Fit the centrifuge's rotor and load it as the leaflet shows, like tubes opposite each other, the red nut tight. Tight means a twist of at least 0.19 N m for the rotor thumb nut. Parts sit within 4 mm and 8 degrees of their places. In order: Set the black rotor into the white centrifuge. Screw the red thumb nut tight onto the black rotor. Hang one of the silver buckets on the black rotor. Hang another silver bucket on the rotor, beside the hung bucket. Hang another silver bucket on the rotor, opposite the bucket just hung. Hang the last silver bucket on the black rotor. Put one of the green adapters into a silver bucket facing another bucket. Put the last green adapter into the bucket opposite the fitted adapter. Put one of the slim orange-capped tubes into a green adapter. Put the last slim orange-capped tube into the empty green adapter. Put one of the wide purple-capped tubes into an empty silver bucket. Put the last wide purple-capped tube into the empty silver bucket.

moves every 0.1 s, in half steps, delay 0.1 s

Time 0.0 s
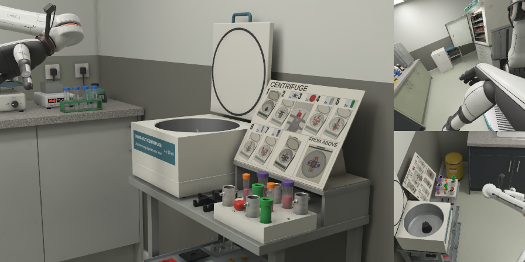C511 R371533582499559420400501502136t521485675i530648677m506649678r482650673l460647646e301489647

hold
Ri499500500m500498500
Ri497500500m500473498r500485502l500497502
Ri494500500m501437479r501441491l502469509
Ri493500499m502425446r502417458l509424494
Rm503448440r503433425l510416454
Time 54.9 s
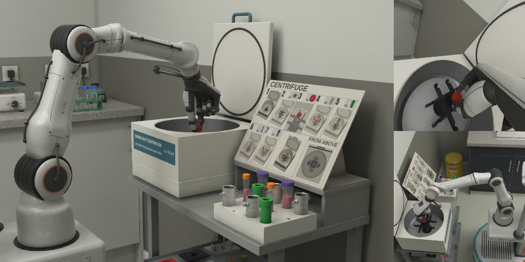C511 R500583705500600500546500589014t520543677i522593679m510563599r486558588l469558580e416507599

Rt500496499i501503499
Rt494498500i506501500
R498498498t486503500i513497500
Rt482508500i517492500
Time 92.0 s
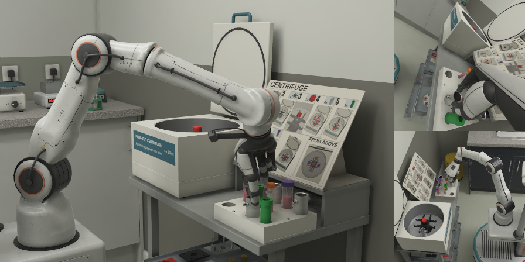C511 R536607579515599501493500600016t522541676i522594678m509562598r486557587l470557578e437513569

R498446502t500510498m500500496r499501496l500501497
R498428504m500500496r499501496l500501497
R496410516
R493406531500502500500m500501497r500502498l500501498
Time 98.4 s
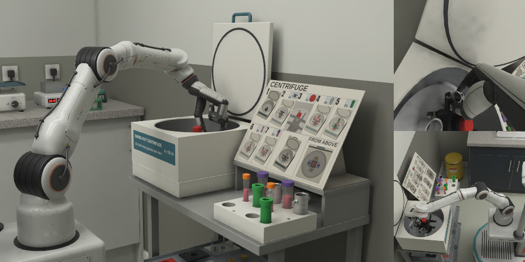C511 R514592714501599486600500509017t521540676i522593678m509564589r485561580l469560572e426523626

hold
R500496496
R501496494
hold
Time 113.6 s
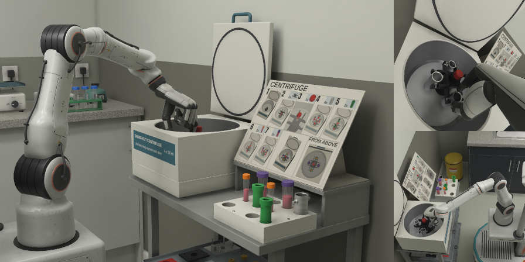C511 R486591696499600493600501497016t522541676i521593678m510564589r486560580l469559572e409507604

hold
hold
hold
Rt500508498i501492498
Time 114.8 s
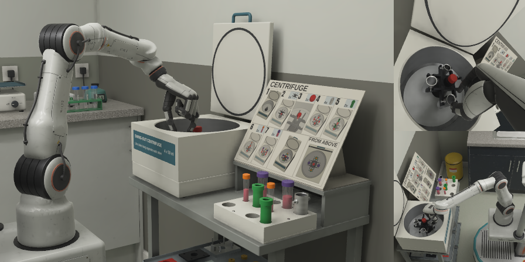C511 R487581695499600493600501497019t522539676i521595678m510564590r486560580l469558573e408507601

R558466419504510498500m500498510r500499504l500499505
R561478416504510498500t500497500i500502500m500498508r500500503
R563486414504510498500m499500507r500500503l500500502
R565488412504510498500r500500503l501500502
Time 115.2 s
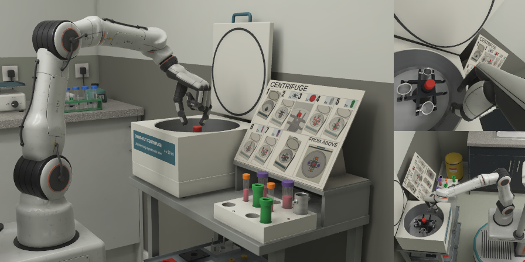C511 R501572677499600497599501490022t522536676i521598678m509562602r486558589l469556580e406504591

R563492414502508496500m500500503r500500503l501500502
R563496412502508496500m500500502r500500503l501500503
R563502412504510496500
R563506412504514496500r500499502l500500502
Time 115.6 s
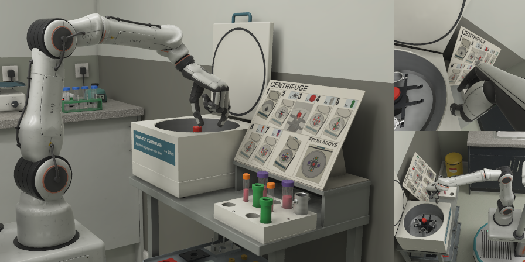C511 R513571660499600500599501485024t522535676i521599678m509562605r486558592l470555583e405504587

R563508414504514496500
R563512416504510496500
R563514414504510496500
R563512416504510496500
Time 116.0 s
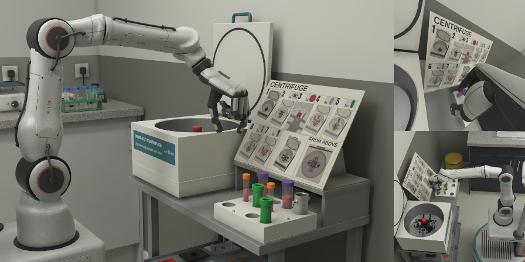C511 R527573642501600504597500476024t522535676i521599678m509562605r486557594l470555585e405504584

R563512414502510496500
R563514414502512496500
R565514414504512496500
R565512414504510496500
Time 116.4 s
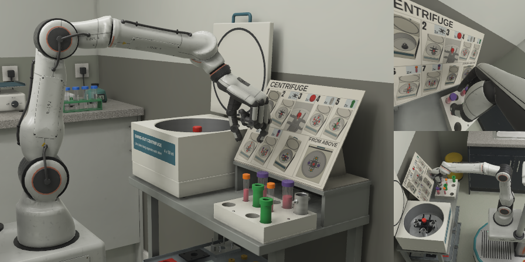C511 R540576623502600508595500469024t522535676i521599678m509562605r486557594l470555585e409504584

R563514414502510496500
R563514416502510496500
R563514416504510496500
R563514416504510496500
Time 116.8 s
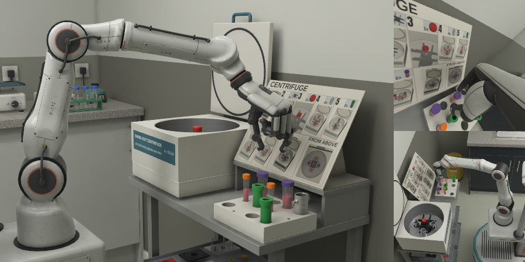C511 R556580602504599511592501462024t522535676i521599678m509562605r486557594l470555585e420506583

R560518418504512496500
R553528429504512496500
R539546450
R523556472
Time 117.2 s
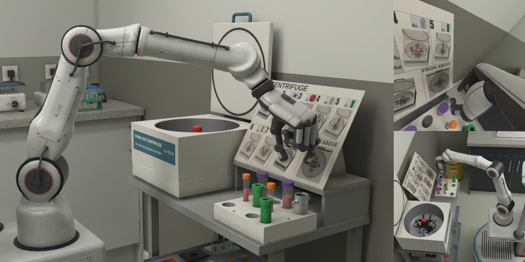C511 R567584587506599515589502455024t522535676i521599678m509562605r486557594l470555585e428509581

R507548491
R500534500
R498518502
R498510502
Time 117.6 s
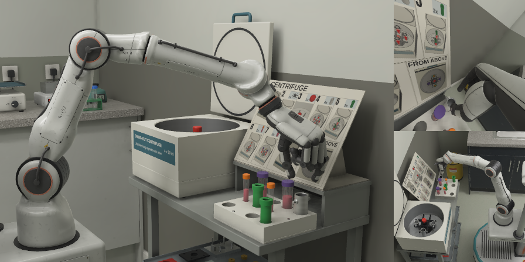C511 R570594583506599515589501454024t522535676i521599678m509562605r486557594l470555585e432510580

hold
R498500502
hold
hold
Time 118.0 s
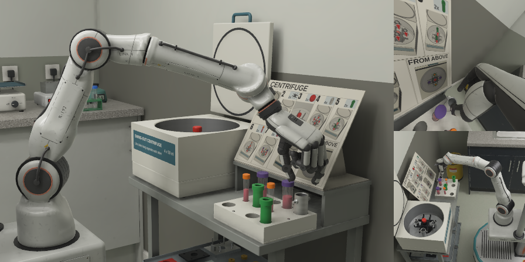C511 R570596583507599514589501454024t522535676i521599678m509562605r486557594l470555585e432510580

hold
hold
hold
R496498502
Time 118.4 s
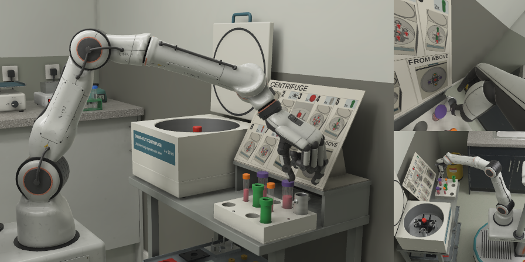C511 R570596583507599514589501454024t522535676i521599678m509562605r486557594l470555585e432510580

hold
hold
hold
hold
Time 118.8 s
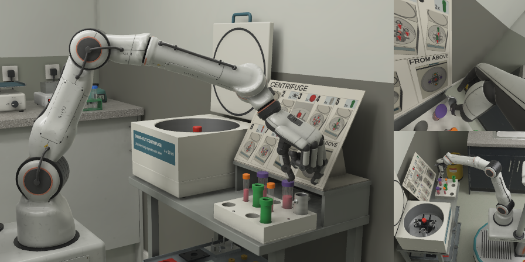C511 R570596583507599514589501454024t522535676i521599678m509562605r486557594l470555585e432510581

hold
hold
hold
hold
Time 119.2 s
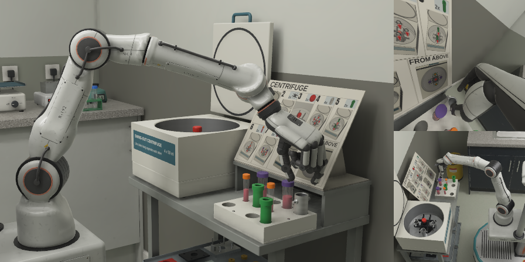C511 R570596583507599514589501454024t522535676i521599678m509562605r486557594l470555585e432510581

hold
hold
R496504500
R496514500500498500500
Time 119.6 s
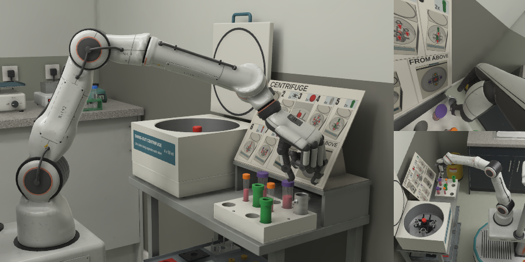C511 R570596583507599514589501454024t522535676i521599678m509562605r486557594l470555585e432510581

R496524500
R498532500500498500500
R498534500
R498532500t500502500i500497500
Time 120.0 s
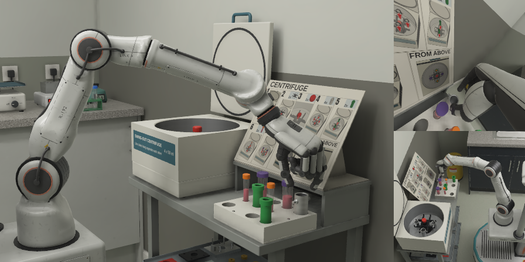C511 R570602584506599514590501456024t522535676i521599678m509562605r486557594l470555585e433511580

R498526500t500504500i500495500
R498516500i500495500
R498506500t500503500i500495500
Rt500499500i500495500
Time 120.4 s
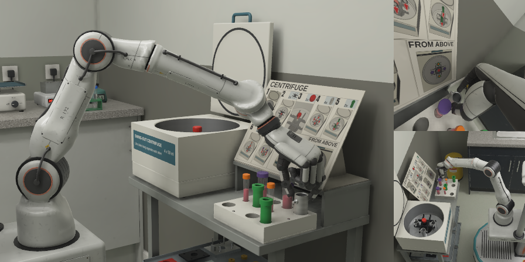C511 R570607584506599515590501456019t522538676i522595678m509562605r486557594l470555585e434511581

Rt500501500i500497499r500500499
Rt500507499i501494498m500500497r500501497l500500497
Rt501513497i501490497m500499495r500500496l501500496
Rm500500495r500500496l501501496
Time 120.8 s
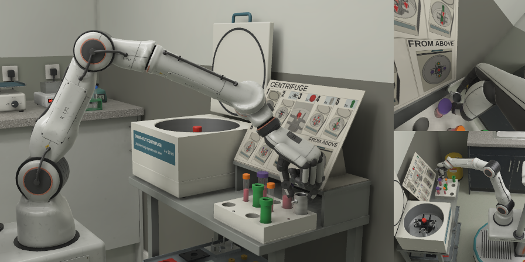C511 R570607584506599515590501456017t522538676i522592678m509562604r486557592l470556583e434511581

Rt501512497i501489497m500500495r500500496l501501496
Rm500500496r499500496l501501496
R498496500m500500496r499500496
R498484500m500500496r500501496l500501497
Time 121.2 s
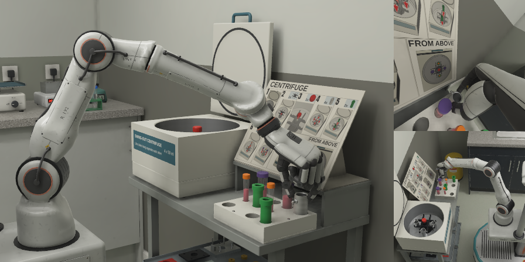C511 R570607584506599515590501456016t522539676i522592678m509562597r486557587l470557578e434511581

R498468500m500500496r500501496l500501497
R498444500m500500496r500501496l500501497
R498424500m500501496l500501497
R498404500r499502498
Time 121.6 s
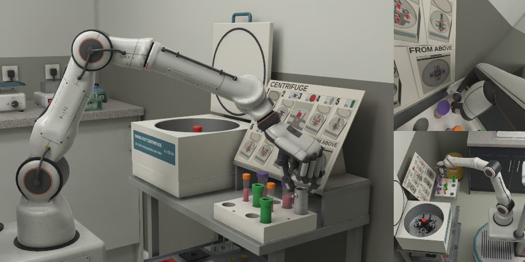C511 R570601584506599515590501456016t522539676i521592678m509562593r486558582l470558574e433510580

R496396504m500502498l500501499
R488394517
R479402534r500502499
R464420555
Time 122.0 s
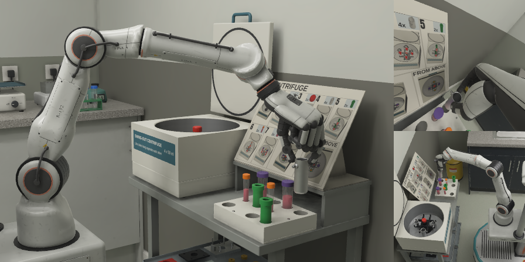C511 R569580585507599515590500455017t522539676i521592678m509564589r486559581l469559573e428509581

R455440572
R447460585
R445472589
R445478591
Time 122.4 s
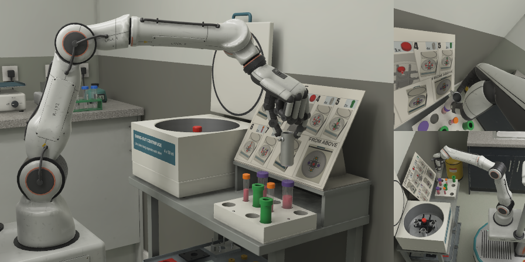C511 R560566600507599514589500455017t522539676i521592678m509564589r486561580l469559572e421506583

R445480591
R445480591
R445478591
R445480589
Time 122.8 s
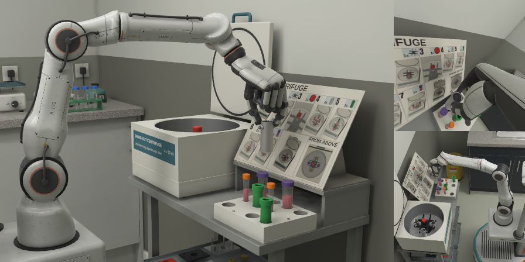C511 R549562620507599514589500455017t522539676i521592678m509564589r486561580l469559572e414505585

R445480591
R447480589
R445478591
R445478591
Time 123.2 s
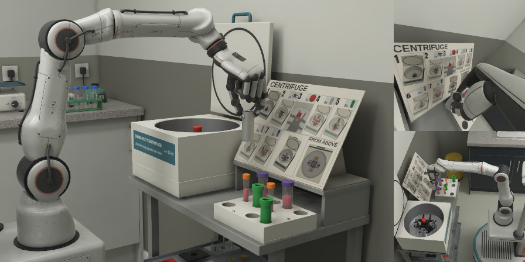C511 R537557640507599514589500455017t522539676i521592678m509564589r486561580l469559572e411505587

R447480591t500511497
R447480591
R447480589
R447488591
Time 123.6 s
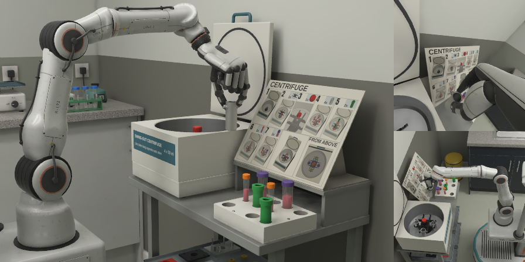C511 R526553660507599514589500455017t522539676i521592678m509564589r486561580l469559572e412505592

R449496591
R451510592
R455520586
R465538565
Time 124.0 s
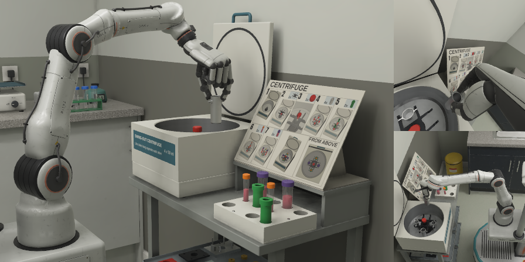C511 R513553683507599514589500455017t522539676i521592678m509564589r486561580l469559572e415508603

R478552542
R490548517
R496532504
R498516496
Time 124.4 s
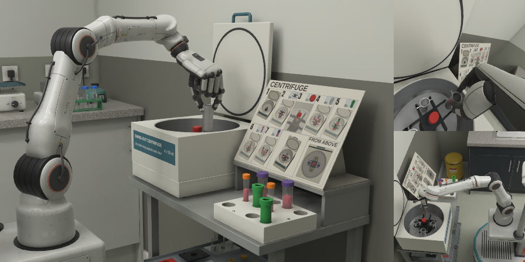C511 R509562691507599514589500455017t522539676i521592678m509564589r486561580l469559572e415509606

R498508496
R500502496
R500500496
hold
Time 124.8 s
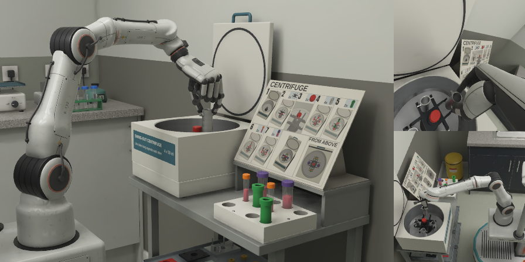C511 R509565691507599514590500456017t522539676i521592678m509564589r486561580l469559572e415509605

hold
R498496498
hold
hold
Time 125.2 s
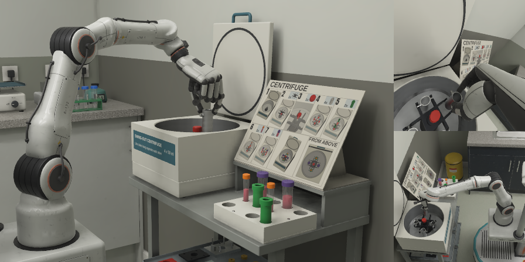C511 R509565691507599514590501456017t522539676i521592678m509564589r486561580l469559572e415509605

hold
R500498496
R501498494
hold
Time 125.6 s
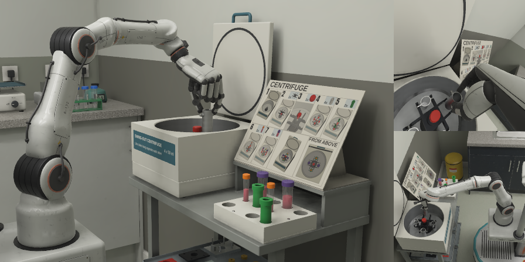C511 R509565691507599514590500456017t522539676i521592678m509564589r486561580l469559572e415509605

hold
hold
hold
hold
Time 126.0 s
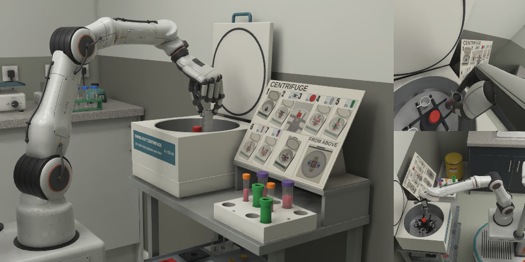C511 R509565691507599514590501456017t522539676i521592678m509564589r486561580l469559572e415509605

hold
Rt499511498
hold
hold
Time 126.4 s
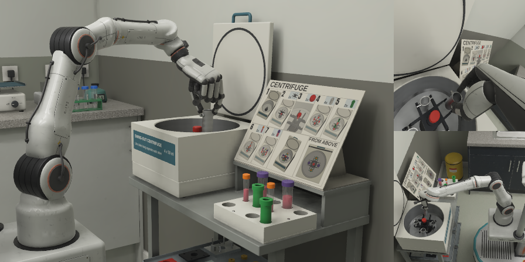C511 R509565691507599514590500456018t521539676i521592678m509564589r486561580l469559572e415509605

hold
hold
hold
hold
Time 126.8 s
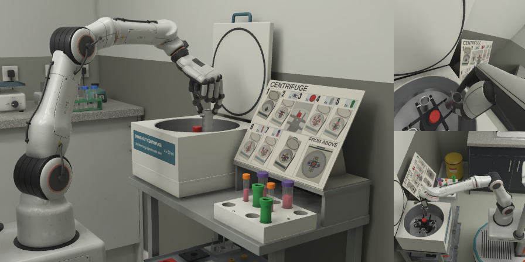C511 R509565691507599514590501456018t520539676i521592678m509564589r486561580l469559572e415509605

R500510498500498500500
R502524498500496498500
R500542496
R498554496t502512497
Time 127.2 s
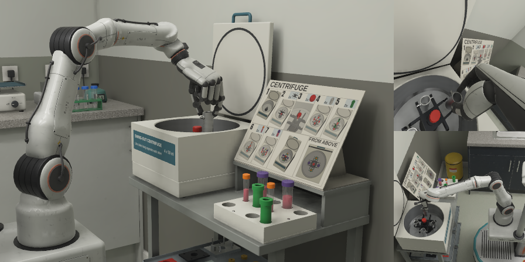C511 R510569691507599514590500457018t520539676i521592678m509564589r486561580l469559572e414509605

R498566498502500500500
R500568498
R500562496
R498548496
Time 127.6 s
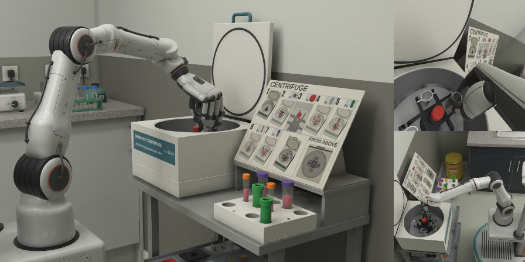C511 R510582691507599515590500457017t521539676i521592678m509564589r486561580l469559572e414509605

R498532498
R498522498
hold
R500502498
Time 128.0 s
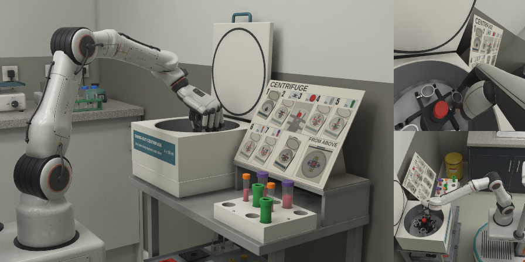C511 R510591691507599515590500457017t521540676i521593678m509564589r486561580l469559572e415509606

R500498498
hold
hold
hold
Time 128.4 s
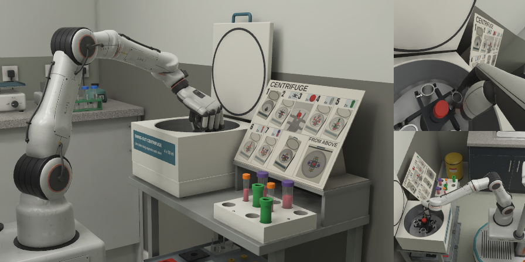C511 R510591691507599515590500457017t521540676i521593678m509564589r486561580l469559572e415509606

hold
hold
hold
hold
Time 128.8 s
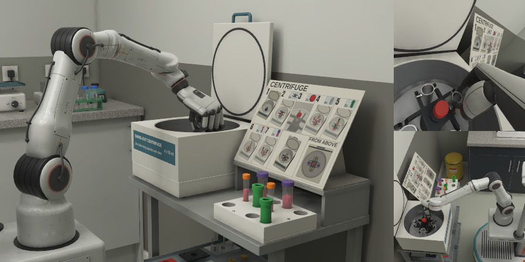C511 R510591691507599515590500457017t521540676i521593678m509564589r486561580l469559572e415509606

hold
hold
Rt500506499i501494499
Rt500501500i500499500
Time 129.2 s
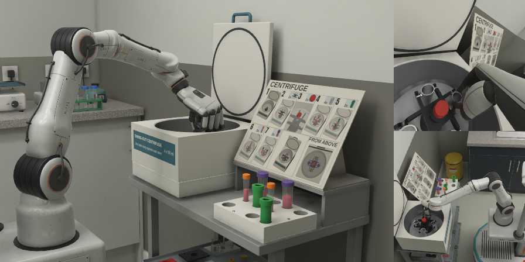C511 R510591691507599515590500457017t521540676i521593678m509564589r486561580l469559572e415509606

R498490498t500499500i500501500
R498478498t500499500i500501500
R501460494
R501442486m500499502r500499501l500499501
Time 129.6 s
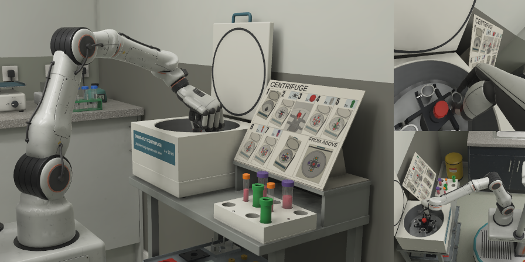C511 R510589691507599515590500457019t521538676i521594678m509564589r486561580l469559572e415509605

R505430468t500499500i500501500m500497505r500499502l501497504
R512430441502500500500m500496508r500497509l501497508
R518444417504500498500i500501500m500499510r500499506l500499506
R524462402504500498500r500499503l501500503
